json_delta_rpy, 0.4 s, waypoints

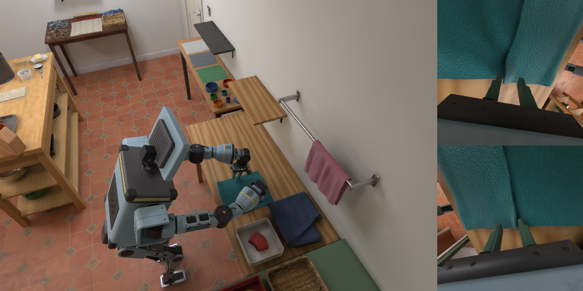R 609 -144 791, -29 2 -96, 96 0 -29, 33. L 619 101 798, -29 0 -96, -96 -1 29, 33. Base. Camera 192 -964 2349, 20 65 -73, 94 -33 -4

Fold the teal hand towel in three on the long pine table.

{"right": {"position": {"x": 6.4, "y": 1.3, "z": 5.1}, "rotation": {"roll": -0.1, "pitch": -2.6, "yaw": 0.0}, "grip": 0.33}, "left": {"position": {"x": 6.7, "y": 0.2, "z": 3.2}, "rotation": {"roll": 0.3, "pitch": -2.0, "yaw": 0.0}, "grip": 0.32}}
